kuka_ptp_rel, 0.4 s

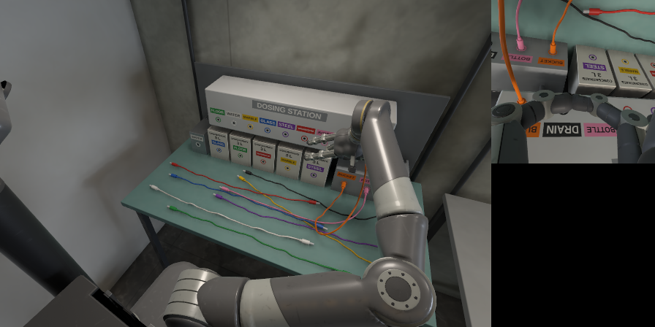R joints 71 73 109 92 -101 92 -105, 694 -151 1081, 47 18 -86, -25 97 6, 0, tips 0 -11 156, 30 121 161, 0 5 158, -30 120 161. Torso joints 676. Base. Camera -73 -213 1648, 65 40 -65, 50 -86 -2

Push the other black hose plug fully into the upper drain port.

PTP_REL {A1 -3.12, A2 -0.98, A3 -2.91, A4 -4.20, A5 0.42, A6 1.55, A7 -2.45}
SET_thumb({thumb_x 0.0, thumb_y -12.3, thumb_z 7.3})
SET_index({index_x 0.0, index_y -14.8, index_z 9.9})
SET_middle({middle_x 0.0, middle_y 17.2, middle_z 13.5})
SET_ring({ring_x 0.0, ring_y -9.6, ring_z 6.5})
